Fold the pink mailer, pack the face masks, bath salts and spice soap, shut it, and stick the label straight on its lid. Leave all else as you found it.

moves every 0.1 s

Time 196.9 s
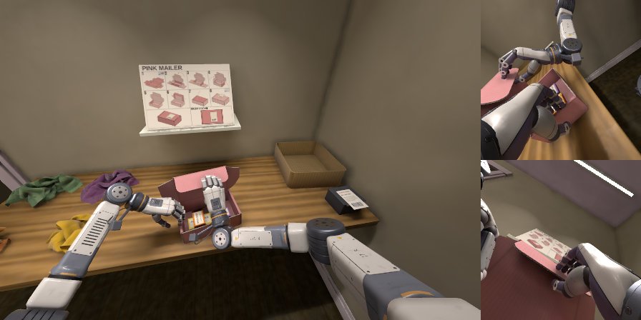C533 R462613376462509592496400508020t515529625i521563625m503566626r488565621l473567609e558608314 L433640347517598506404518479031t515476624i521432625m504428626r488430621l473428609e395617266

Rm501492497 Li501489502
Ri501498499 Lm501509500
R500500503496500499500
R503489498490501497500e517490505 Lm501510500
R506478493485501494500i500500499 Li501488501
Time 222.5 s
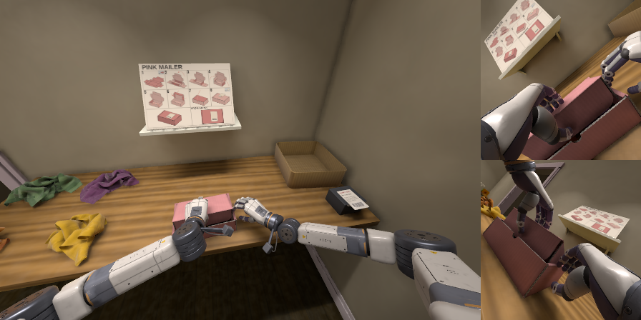C533 R496644363440567544446425539031t515524624i521571626m504570625r488570621l472572609e605599298 L463634353491589544510545411052t515487624i521420626m504421625r488426622l472424610e396612270

Ri499479494 L499504501487503497500t500501500i500499500m500499500r500499500l500499500
L499505500483504496500t499503500i500497500m500497500r500496500l500496500
L499506499482503496500i500497500m500497500
L500507498481502496500r500497500
Ri500479493 L501509497481501497500
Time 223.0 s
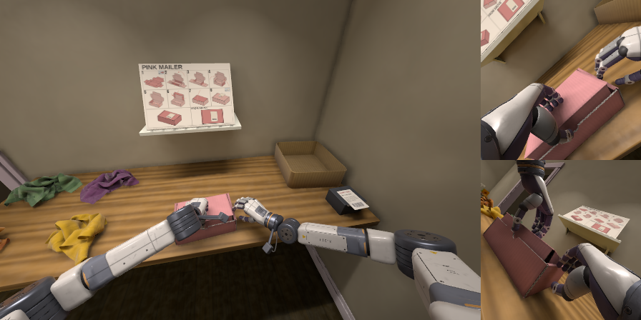C533 R496644363439567544446425539031t515524624i521570626m504570625r488570621l472572609e605599298 L463637350499599513507513401060t514491624i521416626m504415625r488422622l472420610e396608274

L502511497482501498500e505492512
L502512498483501499500
L501508500489500499500
L500504501495500500500
hold
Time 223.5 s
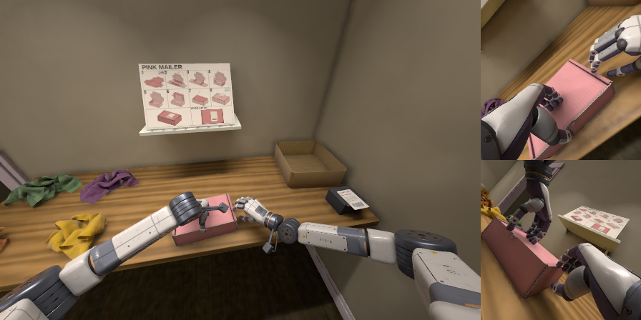C533 R496644363439566544446425539030t515524624i522569625m504570625r488570621l472572609e605599298 L463639349500600498507498400060t514491624i521415626m504416625r488422622l472420610e398606278

Lm501501500
Li500502500
R501508499t500503500i499494499r500495500l500495500 L500501501
R501503499t501507499i499496499m500499500 L500497501
R501498500i499496500 L500492502i500503500m499500500
R501492501i500496499 L500487502m499499500r500496500l500496500
